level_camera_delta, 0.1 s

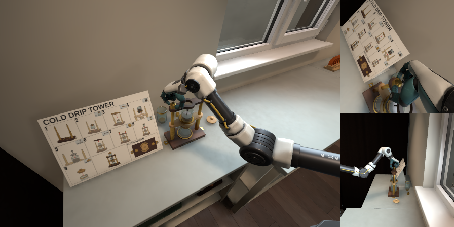R 15 423 483, 2 100 0, -84 1 55, 13, tips 20 27 107, 18 66 108, 6 45 70, -10 42 62, -22 41 56. Base. Camera 662, 1 69 72, 100 -1 0

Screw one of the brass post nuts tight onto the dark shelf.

R500500500500500500502t494499500i505502500m500500500r500500500l501500499 B500500500
